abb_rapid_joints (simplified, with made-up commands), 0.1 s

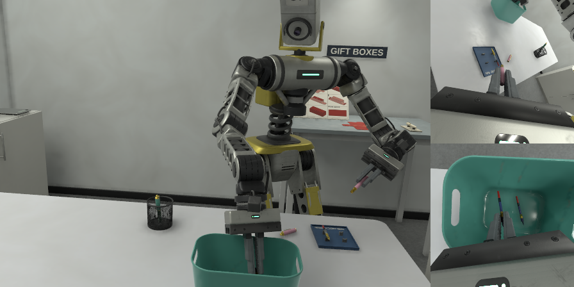R joints 50 35 -19 38 -142 64 -4, 605 -501 83, 40 -9 -91, -22 -97 0, 7. L joints 24 28 -39 103 -101 59 162, 414 -11 149, 10 -86 -50, -83 -35 44, 10. Torso joints 422. Base. Camera 1198 -893 528, -87 42 -25, 43 90 3
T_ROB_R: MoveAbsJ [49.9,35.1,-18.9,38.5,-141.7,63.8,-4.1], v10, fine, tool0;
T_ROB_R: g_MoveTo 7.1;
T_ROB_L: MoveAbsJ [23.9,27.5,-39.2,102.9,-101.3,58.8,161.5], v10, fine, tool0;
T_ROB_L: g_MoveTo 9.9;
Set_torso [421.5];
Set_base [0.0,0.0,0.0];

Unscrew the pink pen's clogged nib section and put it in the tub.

T_ROB_R: g_MoveTo 21.1;
T_ROB_L: g_MoveTo 0.0;
